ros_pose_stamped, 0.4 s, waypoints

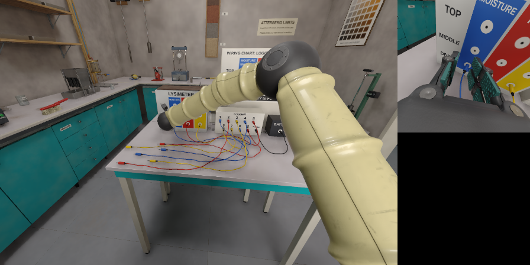R 946 255 967, 91 19 -36, 21 -98 1, 30. Base. Camera 141 9 1318, 88 9 -47, 10 -99 0
pose: {position: {x: 0.9461, y: 0.2548, z: 0.9675}, orientation: {x: -0.819, y: -0.091, z: -0.563, w: 0.056}}
gripper: {position: 0.0303}
base: {forward: 0.0000, left: 0.0000, turn_left: 0.000}

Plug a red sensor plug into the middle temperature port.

pose: {position: {x: 0.8958, y: 0.2678, z: 0.9636}, orientation: {x: -0.766, y: -0.305, z: -0.525, w: 0.212}}
gripper: {position: 0.0377}
base: {forward: -0.0001, left: 0.0000, turn_left: 0.000}
